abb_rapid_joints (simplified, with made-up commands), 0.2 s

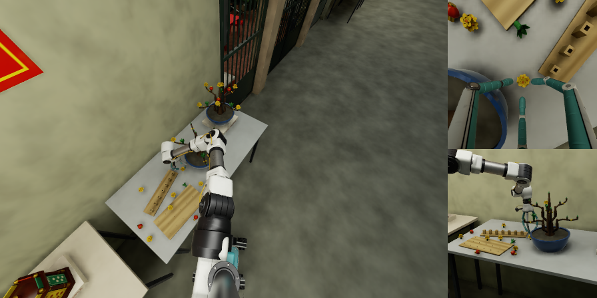R joints 22 77 -52 92 73 -67 28, 387 -611 71, -8 -5 -100, 97 -24 -6, 47, tips 0 -31 200, 26 15 199, -26 15 200. Torso joints 525. Base. Head -83 58. Camera -18 -82 1255, 6 -52 -85, -99 -12 0
MoveAbsJ [22.4,76.5,-52.0,91.6,72.8,-67.0,28.5], v10, fine, tool0;
g_MoveTo 47.5;
Set_thumb [0.0,-30.7,200.1];
Set_index [26.0,14.9,199.3];
Set_middle [-25.8,14.7,199.8];
Set_torso [525.0];
Set_base [0.0,0.0,0.0];
Set_head [-83.4,57.8];

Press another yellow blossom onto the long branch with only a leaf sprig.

MoveAbsJ [22.2,76.6,-52.1,91.8,72.5,-66.6,28.7], v10, fine, tool0;
g_MoveTo 47.4;
Set_index [25.9,14.8,200.1];
Set_middle [-25.2,14.7,199.7];
Set_head [-83.3,57.8];
